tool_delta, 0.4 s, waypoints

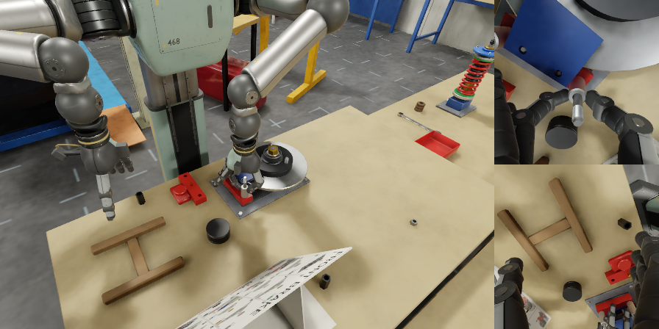R -310 515 478, -1 100 0, -15 0 99, 126, tips 0 -76 145, 23 74 146, 0 73 147, -23 75 146. L -1 626 592, 0 100 2, 92 1 -40, 15, tips 0 18 144, 23 -89 140, 0 -15 146, -23 -83 143. Base. Camera 707, 1 67 74, 100 -1 0

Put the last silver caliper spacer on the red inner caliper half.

R500500500t500500500i500500500m500501500r500500500 L500500499500500500501t500501500i500500500m500499500r500499500 B500500500
